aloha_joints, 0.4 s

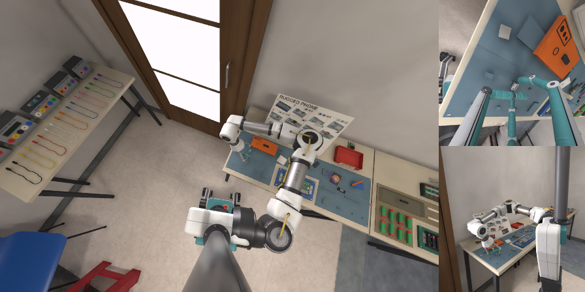R joints 102 24 -107 102 -88 103 0, 432 -123 11, -10 -46 -88, -20 -86 47, 39, tips 0 33 176, 20 11 200, -19 11 200. Torso joints 271. Base. Camera 125 3 946, 35 6 -93, 15 -99 0
[1.779, 0.414, -1.871, 1.783, -1.538, 1.791, 0.005, 0.23, 0.000, 0.033, 0.176, 0.020, 0.011, 0.200, -0.019, 0.011, 0.200, 0.271, 0.000, 0.000, 0.000]

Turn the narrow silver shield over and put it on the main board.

[1.837, 0.200, -2.069, 1.626, -1.434, 1.834, 0.001, 0.23, 0.000, 0.034, 0.176, 0.020, 0.012, 0.200, -0.019, 0.011, 0.200, 0.272, 0.000, 0.000, 0.000]
